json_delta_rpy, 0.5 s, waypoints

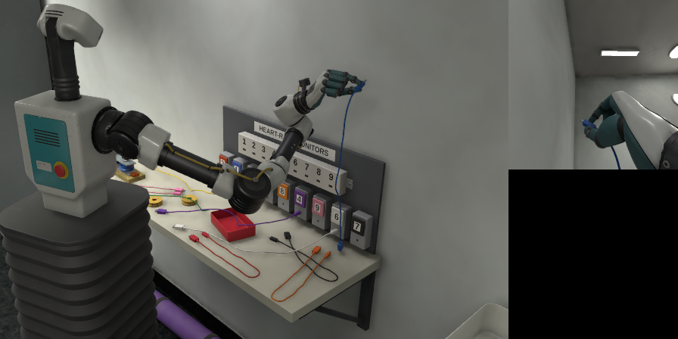R 351 -674 1442, 11 -99 0, -47 -5 88, 1, tips 17 36 124, 16 58 125, 7 45 63, -10 44 55, -22 42 51. Base. Camera -1062 -1020 1829, 83 38 -41, 42 -91 1

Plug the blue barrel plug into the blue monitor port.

{"arm": {"position": {"x": -0.1, "y": 0.9, "z": -0.6}, "grip": 0.00, "thumb": {"thumb_x": 1.7, "thumb_y": 12.4, "thumb_z": -4.4}, "index": {"index_x": 2.0, "index_y": -12.9, "index_z": -4.9}, "middle": {"middle_x": 0.0, "middle_y": 0.0, "middle_z": 0.2}, "ring": {"ring_x": -0.2, "ring_y": -0.6, "ring_z": 0.5}, "little": {"little_x": 0.3, "little_y": 0.1, "little_z": 0.2}}}
